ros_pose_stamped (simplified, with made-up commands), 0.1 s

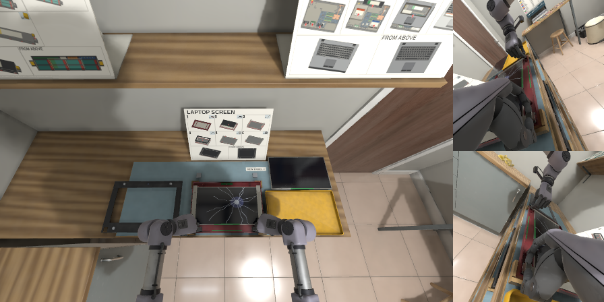R 249 -160 32, 0 5 -100, 23 97 5, 2, tips 15 33 108, 22 56 109, 5 44 71, -11 40 63, -27 38 57. L 248 156 33, 0 -5 -100, -23 97 -5, 2, tips 15 -33 108, 22 -56 109, 5 -44 71, -11 -40 63, -27 -38 57. Base. Head 0 64. Camera 222 0 917, 43 0 -90, 0 -100 0
right_pose: {position: {x: 0.2487, y: -0.1600, z: 0.0324}, orientation: {x: -0.115, y: -0.993, z: -0.026, w: 0.001}}
right_gripper: {position: 0.0020}
right_thumb: {thumb_x: 0.0150, thumb_y: 0.0331, thumb_z: 0.1081}
right_index: {index_x: 0.0217, index_y: 0.0564, index_z: 0.1094}
right_middle: {middle_x: 0.0050, middle_y: 0.0437, middle_z: 0.0708}
right_ring: {ring_x: -0.0114, ring_y: 0.0401, ring_z: 0.0627}
right_little: {little_x: -0.0272, little_y: 0.0380, little_z: 0.0569}
left_pose: {position: {x: 0.2478, y: 0.1556, z: 0.0332}, orientation: {x: 0.117, y: -0.993, z: 0.026, w: 0.001}}
left_gripper: {position: 0.0021}
left_thumb: {thumb_x: 0.0151, thumb_y: -0.0328, thumb_z: 0.1080}
left_index: {index_x: 0.0217, index_y: -0.0562, index_z: 0.1093}
left_middle: {middle_x: 0.0050, middle_y: -0.0436, middle_z: 0.0714}
left_ring: {ring_x: -0.0114, ring_y: -0.0405, ring_z: 0.0634}
left_little: {little_x: -0.0271, little_y: -0.0377, little_z: 0.0570}
base: {forward: 0.0000, left: 0.0000, turn_left: 0.000}
head: {pan: 0.001, tilt: 1.121}

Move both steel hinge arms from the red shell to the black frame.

right_pose: {position: {x: 0.2488, y: -0.1600, z: 0.0366}, orientation: {x: -0.115, y: -0.993, z: -0.026, w: -0.003}}
right_gripper: {position: 0.0000}
right_thumb: {thumb_x: 0.0193, thumb_y: 0.0598, thumb_z: 0.0919}
right_index: {index_x: 0.0197, index_y: 0.0324, index_z: 0.0911}
right_middle: {middle_x: 0.0050, middle_y: 0.0437, middle_z: 0.0685}
right_ring: {ring_x: -0.0114, ring_y: 0.0402, ring_z: 0.0600}
right_little: {little_x: -0.0272, little_y: 0.0380, little_z: 0.0548}
left_pose: {position: {x: 0.2474, y: 0.1556, z: 0.0369}, orientation: {x: 0.117, y: -0.993, z: 0.026, w: -0.003}}
left_gripper: {position: 0.0000}
left_thumb: {thumb_x: 0.0201, thumb_y: -0.0598, thumb_z: 0.0921}
left_index: {index_x: 0.0197, index_y: -0.0321, index_z: 0.0903}
left_middle: {middle_x: 0.0050, middle_y: -0.0436, middle_z: 0.0683}
left_ring: {ring_x: -0.0114, ring_y: -0.0405, ring_z: 0.0613}
left_little: {little_x: -0.0271, little_y: -0.0377, little_z: 0.0554}
base: {forward: 0.0000, left: 0.0002, turn_left: 0.000}
